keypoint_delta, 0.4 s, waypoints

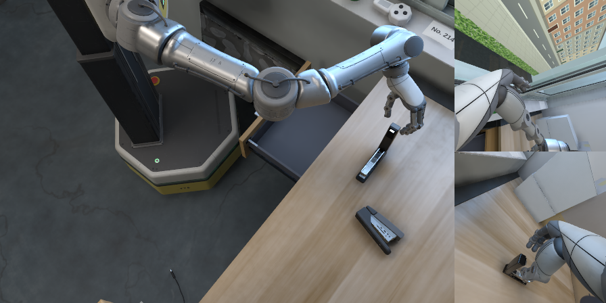R 324 1279 636, -22 94 -26, 70 -3 -71, 46, tips 13 20 134, 25 82 135, 6 82 135, -11 82 131. L 165 973 1123, 51 0 -86, -81 -33 -48, 104, tips 9 10 133, 25 -112 135, 6 -113 135, -11 -113 131. Camera 2173, -10 91 40, 99 11 0

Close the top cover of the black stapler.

R487542490512502499489497501t500508500i500495500m500498500r500498500 L500500500500500499500500499
